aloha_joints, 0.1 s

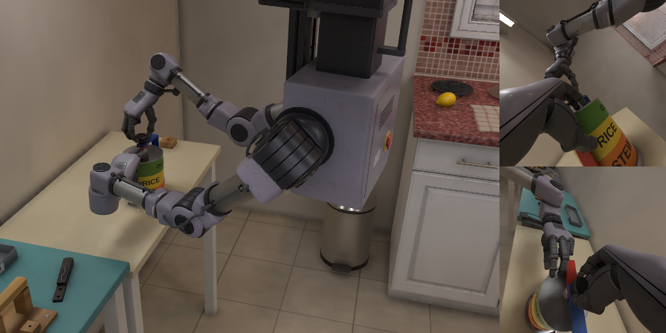R joints 53 1 70 33 -101 -49, 664 -183 210, 0 0 -100, 48 87 0, 28, tips 15 24 124, 22 67 125, 5 68 125, -11 40 62, -27 37 56. L joints 40 -13 53 79 -69 -87, 624 -116 132, 18 -78 -60, -14 58 -80, 60, tips 14 -9 125, 24 -84 125, 5 -85 125, -11 -40 66, -27 -37 60. Torso joints 555. Base. Camera -269 1056 932, 37 -80 -48, -90 -43 2
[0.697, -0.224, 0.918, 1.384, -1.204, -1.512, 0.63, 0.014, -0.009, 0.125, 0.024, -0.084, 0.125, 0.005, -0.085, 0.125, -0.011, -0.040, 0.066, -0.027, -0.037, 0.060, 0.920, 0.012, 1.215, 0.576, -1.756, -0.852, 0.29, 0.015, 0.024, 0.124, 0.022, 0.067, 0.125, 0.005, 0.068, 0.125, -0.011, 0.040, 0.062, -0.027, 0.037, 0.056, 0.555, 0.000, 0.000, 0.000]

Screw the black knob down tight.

[0.695, -0.225, 0.918, 1.376, -1.204, -1.508, 0.60, 0.015, -0.009, 0.125, 0.024, -0.084, 0.125, 0.005, -0.079, 0.125, -0.011, -0.041, 0.065, -0.027, -0.037, 0.059, 0.799, -0.074, 1.413, 0.259, -1.639, -0.434, 0.14, 0.019, 0.054, 0.113, 0.021, 0.050, 0.120, 0.005, 0.056, 0.120, -0.011, 0.040, 0.060, -0.027, 0.037, 0.054, 0.555, 0.000, 0.000, 0.000]
